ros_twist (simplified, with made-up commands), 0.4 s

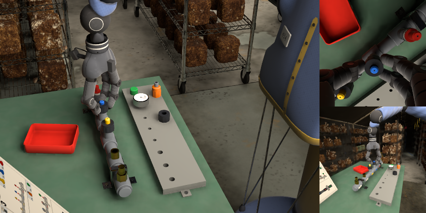R 712 -35 88, 1 0 -100, -69 -72 0, 24, tips 0 -24 176, 15 23 177, -15 22 177. Camera 832 1075 862, -21 -79 -58, -97 25 1

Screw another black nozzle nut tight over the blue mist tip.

twist: {linear: {x: 0.002, y: -0.004, z: -0.001}, angular: {x: 0.02, y: 0.01, z: -1.85}}
gripper: {position: 0.009}
thumb: {thumb_x: 0.000, thumb_y: 0.000, thumb_z: 0.000}
index: {index_x: 0.000, index_y: 0.000, index_z: 0.000}
middle: {middle_x: 0.000, middle_y: 0.000, middle_z: 0.000}
